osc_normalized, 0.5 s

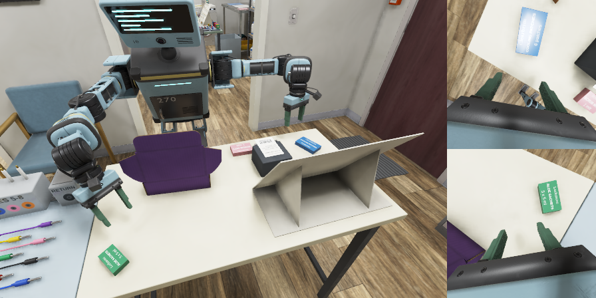R 765 -172 68, 29 31 -91, 72 -69 0, 63. L 399 522 87, 9 2 -100, 44 -90 2, 78. Base. Camera 1202 92 618, -77 10 -62, 15 99 -2

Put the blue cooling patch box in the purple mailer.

[0.000, 0.000, 0.000, 0.000, 0.000, 0.000, -0.14, -0.154, 0.275, -0.131, -0.030, 0.125, 0.080, -0.42, 0.000, 0.000, 0.000]
